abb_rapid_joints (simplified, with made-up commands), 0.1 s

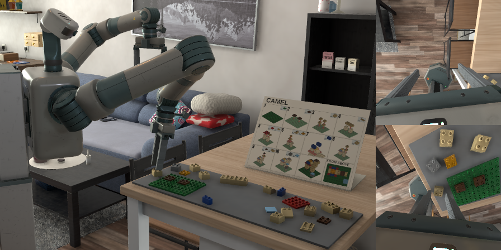R joints -56 147 50 136 -71 57 88, 382 -167 940, -17 1 -99, -6 -100 0, 46. L joints 124 48 -93 105 -61 105 -84, 518 269 1204, 0 0 -100, 58 -82 0, 128. Torso joints 673. Base. Camera -225 -1763 1546, 40 88 -26, 91 -41 1
T_ROB_R: MoveAbsJ [-56.2,146.7,49.5,135.8,-71.4,56.7,87.5], v10, fine, tool0;
T_ROB_R: g_MoveTo 45.8;
T_ROB_L: MoveAbsJ [124.2,47.6,-93.2,104.9,-61.5,104.8,-84.4], v10, fine, tool0;
T_ROB_L: g_MoveTo 128.0;
Set_torso [673.2];
Set_base [0.0,0.0,0.0];

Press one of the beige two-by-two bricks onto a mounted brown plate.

T_ROB_R: MoveAbsJ [-58.1,147.1,49.0,135.8,-73.8,55.9,88.7], v80, fine, tool0;
Set_base [0.1,0.2,0.0];
